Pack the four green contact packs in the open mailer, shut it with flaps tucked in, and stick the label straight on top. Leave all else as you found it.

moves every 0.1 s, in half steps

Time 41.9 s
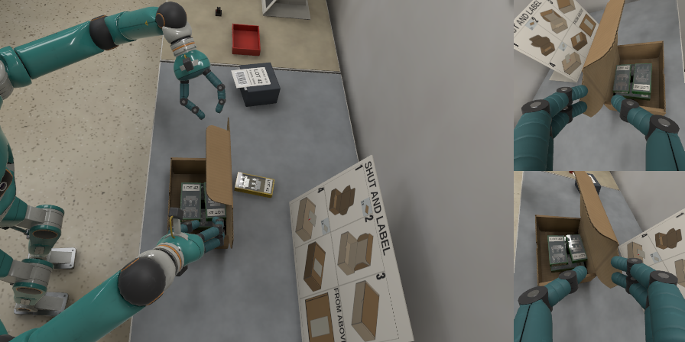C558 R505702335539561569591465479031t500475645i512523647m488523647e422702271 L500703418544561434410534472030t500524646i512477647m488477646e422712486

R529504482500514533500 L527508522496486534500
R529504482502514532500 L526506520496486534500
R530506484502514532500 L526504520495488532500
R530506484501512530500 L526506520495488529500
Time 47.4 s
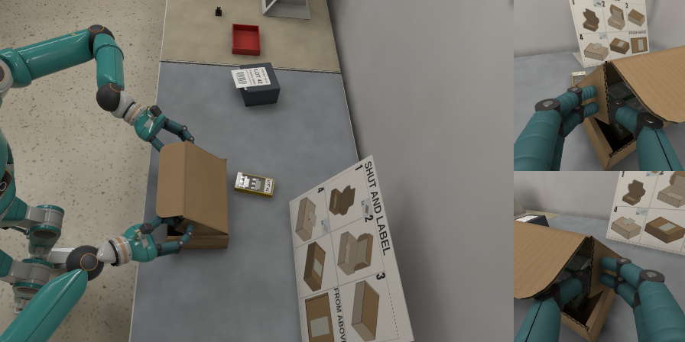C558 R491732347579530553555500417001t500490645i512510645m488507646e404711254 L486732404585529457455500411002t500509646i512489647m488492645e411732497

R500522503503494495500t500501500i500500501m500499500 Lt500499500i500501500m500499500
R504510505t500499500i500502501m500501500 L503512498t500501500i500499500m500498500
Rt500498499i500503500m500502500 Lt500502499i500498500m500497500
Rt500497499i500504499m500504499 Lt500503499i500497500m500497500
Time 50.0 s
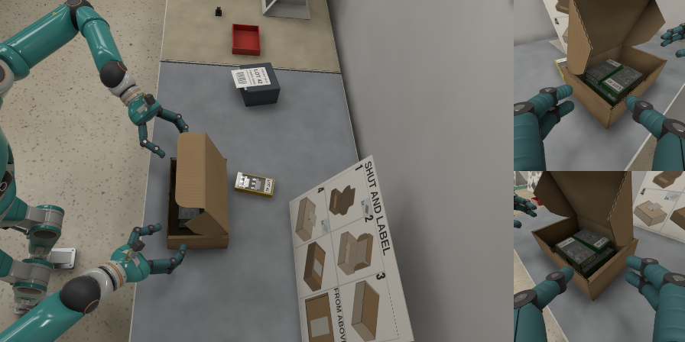C558 R483734339561541568574500433066t500458646i512541647m488541647e393699250 L476733411569541440434501425066t500542645i512459646m488460646e397717510

R506496478495490507500 L504496522505508506500
R511484479495488509500 L509484524503508510500
R519470482495486517500e508502501 L516468523502512519500e505486496
R523456487499486524500e535496518 L522454516499514524500e524500489
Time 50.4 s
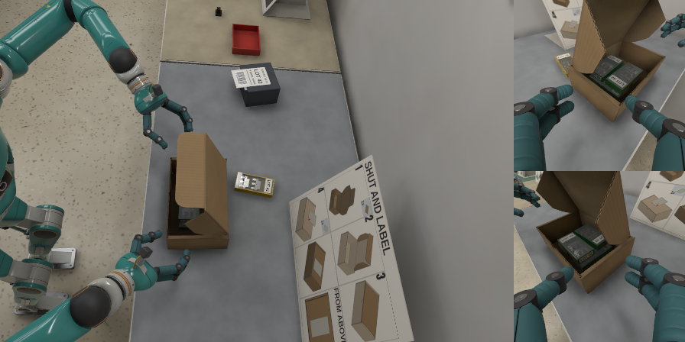C558 R485731334552548571579504439066t500458646i512541647m488541647e394700251 L478730416561548437429497429066t500542645i512459646m488459646e395711510

R524444499499486528500e547490527 L524446504495514527500
R527438505499488528500 L525438496495512529500
R526436507501490530500 L526436495493512531500
R526440507501490530500 L526440495492512529500
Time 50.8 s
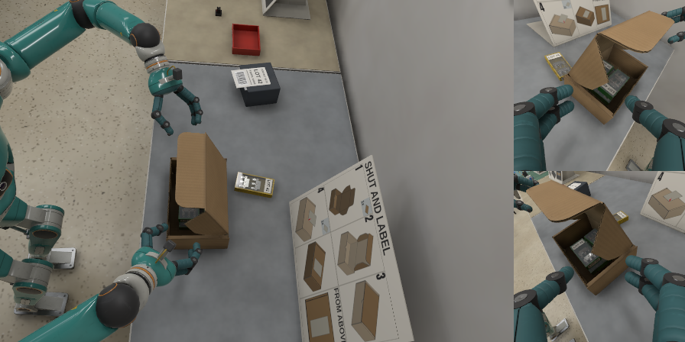C558 R490718335533556575582522447066t500458646i512541647m488541647e406697258 L483717416543557430425479437066t500542645i512459646m488459646e406710503

R526442507501490527500 L525444496495510527500
R519456505500492520500 L519456495496508521500
R508478504 L508478497
R501494502500500503500
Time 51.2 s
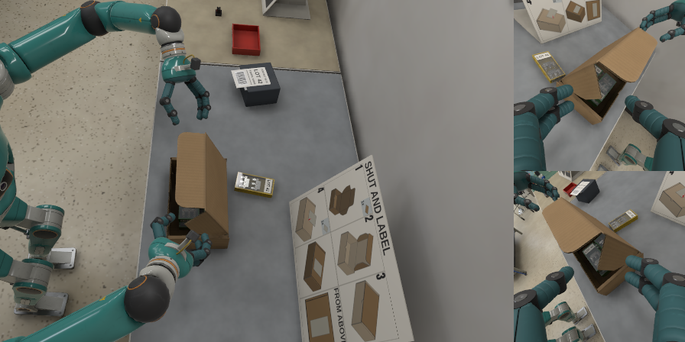C558 R494709336520560578581534452066t500458646i512541647m488541647e415695267 L487708415530560426426466443066t500542645i512459646m488459646e414708495

hold
hold
R516494500510500510500 L517496499489500509500
R529488505518500519500 L530490497478502517500
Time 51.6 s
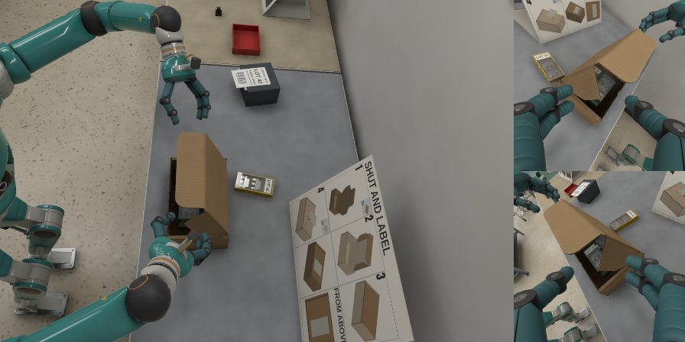C558 R495708336519558579580538453066t500458646i512541647m488541647e417696268 L488707415529558424427462443066t500542645i512459646m488459646e415708495

R532490521519498521500 L534494486476504519500
R523494536515498516500 L531496471481504515500
R510498548509500508500 L518500455
R500504551502502503500 L508504445498498501500
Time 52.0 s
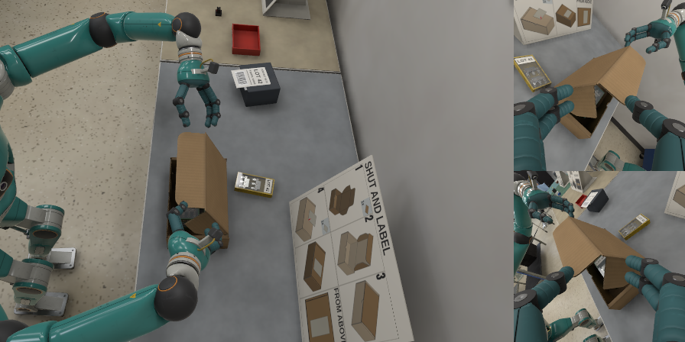C558 R500707341512551585575552459066t500458646i512541647m488541647e424698276 L494706411521551416430448451066t500542645i512459646m488459646e422711487

R495506545496508501500 L501506453504492502500
R493506533490514500500e489480493 L498504466507486502500
R493502523489514499500e487476493 L496502475510486500500
R495502517489510499500 L495504484510488500500
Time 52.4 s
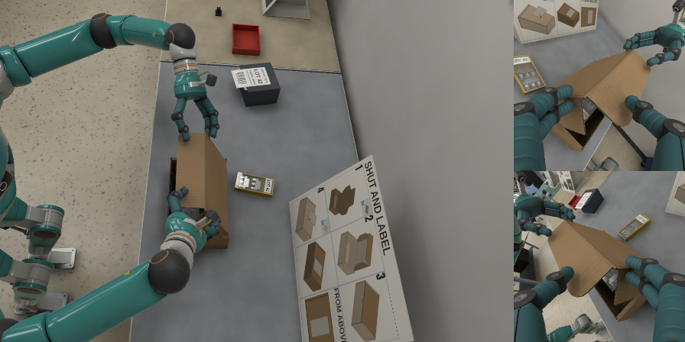C558 R499708351518555581571550450066t500458646i512541647m488542647e423695275 L494707401527555421435450443066t500542645i512459646m488458646e423709485

R496504511494506499500 L497504490507494499500
Rm500497500 L499502493
Lm500504500
R501502504m500495500
Lm500505501
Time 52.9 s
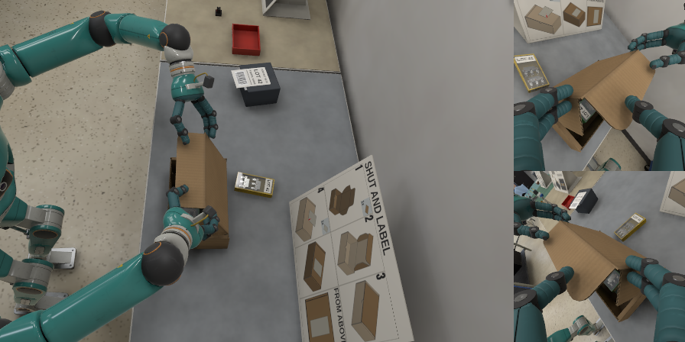C558 R499708351521558579569548447067t500458646i512541647m488543646e422693275 L494708400529557424437452439067t500542645i512459646m488456646e423707485

R500502503503498500500m500495501 L500502497497500500500
R499502498515500496500m500494501 L498506504486498495500m500506501
R498504491527504492500 L497508510475494491500e474530541
R496508488531510494500m500494500e469528453 L494510512473488491500m500506500
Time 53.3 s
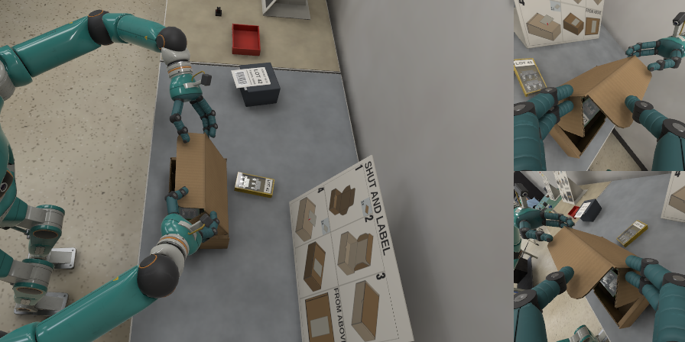C558 R499709350525547585570552450066t500458646i512541647m488541647e420697271 L494709402535547419437448442065t500542645i512459646m488460647e420710489

R493508491529516498500m500495500e464522454 L492510509472484494500e463532544
R492506496527522502500 L491508507473478498500
R492514499522524506500 L492516503478476502500
R492508506517520505500 L493506495484480500500m500501500
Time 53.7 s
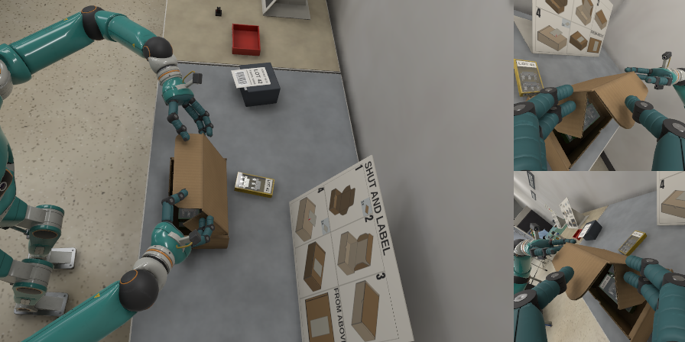C558 R498710349539532586561561449065t500458646i512541647m488540647e412700262 L492710403549532419445439443065t500542645i512459646m488461647e412714498

R493506511508514501500m500498500 L494504489492486499500
R494504518502508499500 L496506482497492500500m500501500
R496504521499504498500 L500504480502496499500m500501500
L502502486502498499500
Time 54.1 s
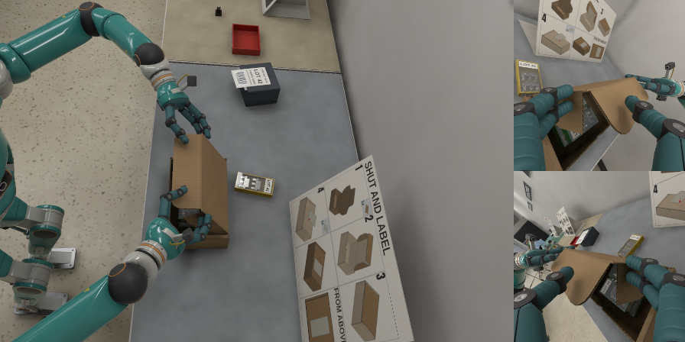C558 R497710351546531584558561446067t500458646i512541647m488543646e410699260 L491710401554531422448439440067t500542645i512459646m488457646e411712499

R499502511
L502504493
Rm500494500 Lm500505500
R499504508502498499500m500493500 L499504493499502498500m500505501
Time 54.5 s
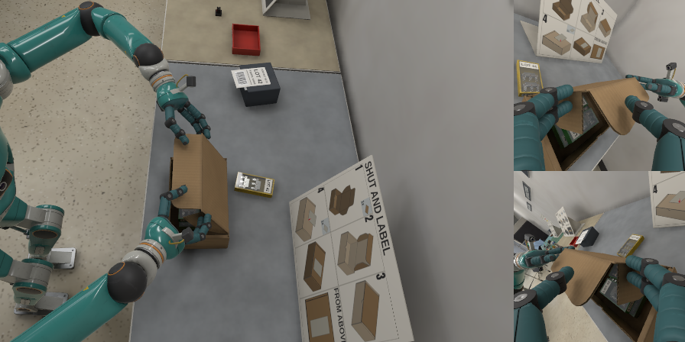C558 R497710351546531583558561446067t500458646i512541647m488543646e410699260 L491710401555531423449439439067t500542645i512459646m488457646e411712499

R490512510499496488500 L491512492503504490500
R479522512495492481500m500492501 L481522489509506483500m500506501
R474526513493492478500 L476526489511508479500
R474526513491492476500m500491501 L477528490511508479500m500507500
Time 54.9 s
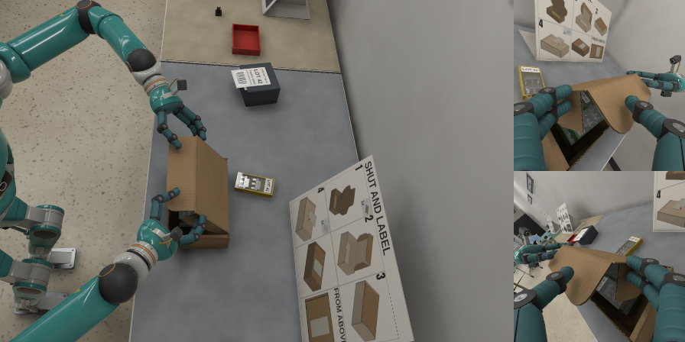C558 R493714351548529583567549444067t500458646i512542647m488544647e407701258 L487714400557529423440451437068t500542645i512458646m488456647e408712501

R476526509490492477500 L479528493514506479500m500508500
R480524503491492479500i500499500m500490500 L482526496514506479500m500509500
R486518498490490480500m500490500 L487518503514508482500
R495508494487488480500i500498500 L493508508515512483500m500508500
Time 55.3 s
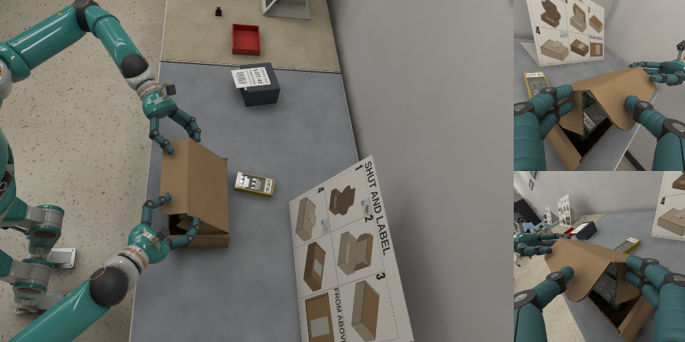C558 R489718350549529582576532443066t500458646i512542647m488541647e404702255 L484718401558529424431467435066t500542645i512459646m488459647e405713504

R501500494482486481500i500499500m500491499 L499500506520514484500m500507500
R503494500478484482500 L504494502526516485500
R502492503473486491500m500496499 L504492499529514495500m500503500
R504492505468488502500m500497500 L503494495529512508500
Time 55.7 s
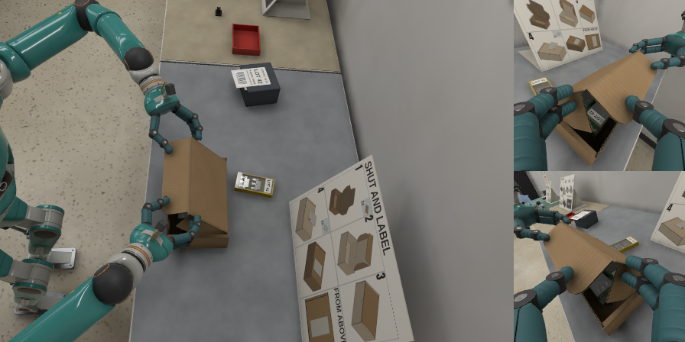C558 R489717350543540581584516447064t500458646i512541647m488537646e405702257 L484717401552540425423484438065t500542645i512459646m488462647e407711503

R504494505467490510500m500498500e529466531 L502494493530510515500m500502499e533468471
R504494505468492515500m500499500 L502496493529508518500m500501499
R502494506468494515500 L504496492528508519500
R504496505473494514500m500500499 L502496493525508519500m500501500
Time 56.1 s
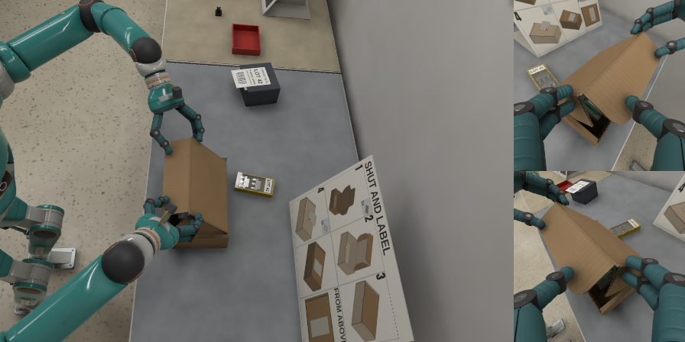C558 R489717351535558573585513449064t500458646i512541647m488538647e412695263 L484717401543558431421487440065t500542645i512459646m488461646e414705495

R502498503482496509500m500501500 L501498494517504512500
hold
Rm500501501 Lm500502500
Rm500501500
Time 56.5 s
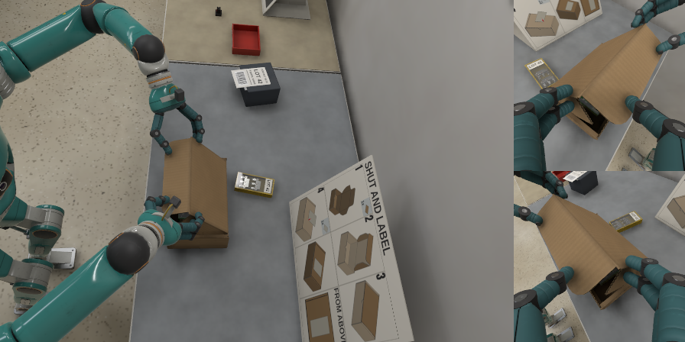C558 R490717351531565569585513450065t500458646i512541647m488539647e414693266 L484716400539565435421487440066t500542645i512459646m488460646e416703492

R501500502499502498500m500502500 L500502497t500500501
R499500506495510497500 L498502491504492499500m500501501
R495500509491518495500 L498504484510484497500
R491506512489518489500 L495510481514484492500
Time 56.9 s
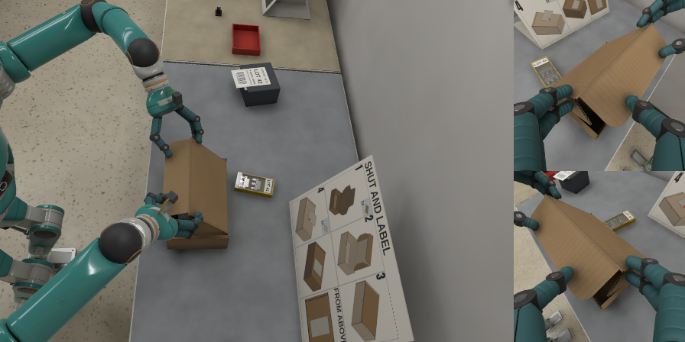C558 R489717353539568563581508442067t500458646i512541647m488543647e414691267 L484717398545568441426492434067t500542646i512458646m488458647e417701491

R491512512486514486500 L492516483516486488500m500502500
R491516512484512482500 L492518486519488485500
R491516512481512482500m500497500 L493520485520488484500i500502501
R493516511480514480500m500496500 L493520485523486484500m500504500
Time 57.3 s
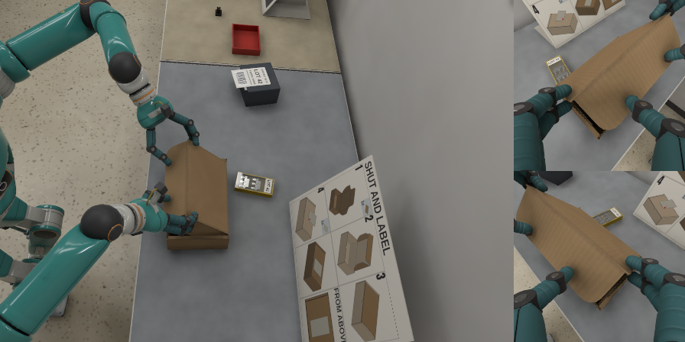C558 R487720354553570549575490434067t500458646i512541647m488544646e412688267 L483721396558569457433510427068t500542646i512457647m488457647e418697488

R496516511481516479500m500495500 L495520487523484484500t500499499i500502500m500502499
R496516511482518481500 L496520488522482486500t500495499i500505500m500504500
R496516511482518484500m500494500 L496520488520482487500t500494499i500506499m500506499
R497516510482520484500t500499500m500494500 L499520488519480488500t500494500
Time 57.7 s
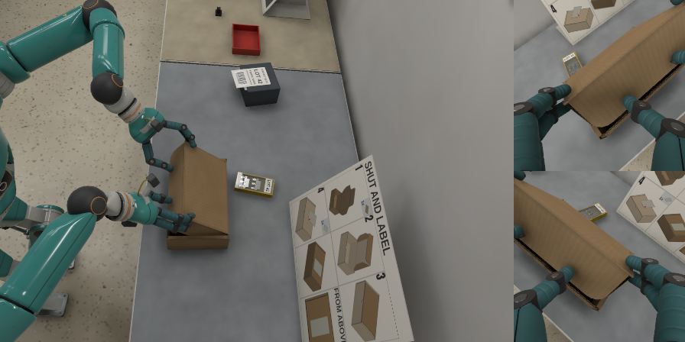C558 R487724355567568531563471428067t500458646i512541647m488544647e415686270 L482724395569568476445529422065t500538645i512457647m488456647e422694482

R500516510483522485500m500493500e524484537 L499520488519478488500t500495500i500507500m500507500
R500514510485524487500m500493500 L499520488517476489500t500498500i500506500m500506500
R500514510485524487500m500492500 L500520490515474490500t500501500i500504500m500504500
R497516510487526487500 L500522490514474492500i500503500m500504500
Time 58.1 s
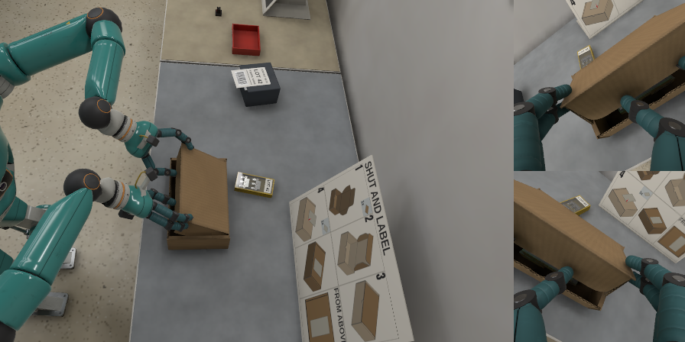C558 R487727356575565513548459423067t500458645i512541647m488543647e420683279 L482728394576565495460541418062t500536645i512457647m488456647e427693471

R497518510489524489500 L498522491512476493500t500503500m500503500
R499512508492514493500m500492499 L498514494508486494500t500503500i500502500m500503500
Rm500491499 L499506496503494498500t500505500
Lm500505500
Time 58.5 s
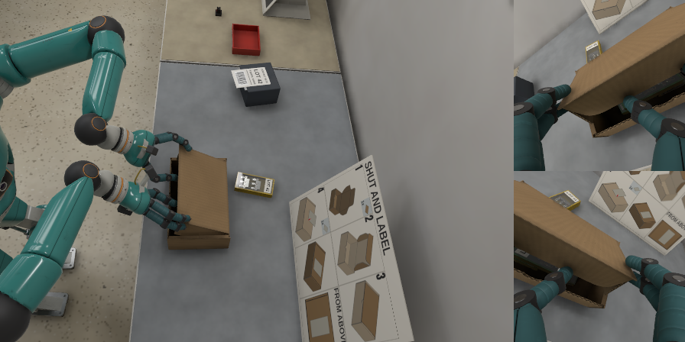C558 R486730357579561501538453420068t500457645i512541647m488543647e424683285 L482730394578561508472547416068t500541645i512456646m488455647e430693463

Rm500490499 Li500503500
R501502504500502500500t500501500 L499502498t500501500i500504500m500507499
R500510503501502502500m500489499 L498508501497496502500i500505500m500508499
R497518502502504503500 L497516505492492503500t500499500i500502500m500503499
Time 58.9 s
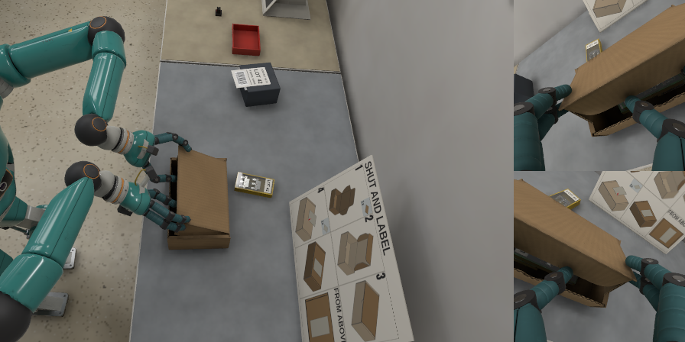C558 R486731357578562501537454419068t500457645i512541647m488542647e424683285 L482731394578562509473546415068t500542645i512458646m488457646e430693463

R496522501505504503500 L495520507489494506500t500501500i500502500m500504500e499506511
R496524501508502507500t500501500i500501500m500491499 L493522508485500507500i500500501m500502500
R494522499514496512500 L493520508480504510500m500503500
R493518498521490514500t500501500i500502500m500495499 L493518508479506512500t500502500m500502500
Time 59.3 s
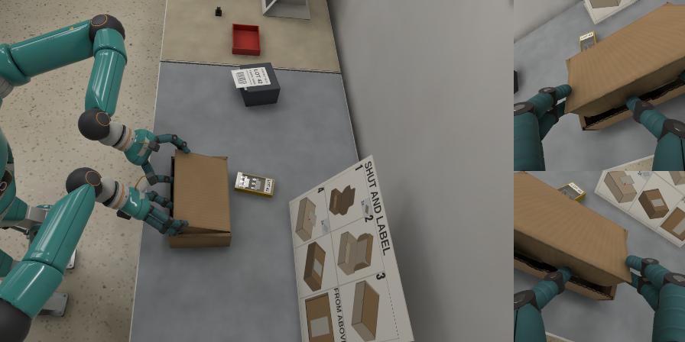C558 R484736357574567507541464416067t500456645i512541647m488538646e424685283 L480735395574567501470534411069t500543645i512457647m488457646e429695468

R494512492522488516500m500496499 L493510508479508509500
R494506489521490514500i500502500m500498499 L493502511482508509500
R498492484513496510500m500499500 L495488517488504507500
R498474481m500504501 L498476520m500499500
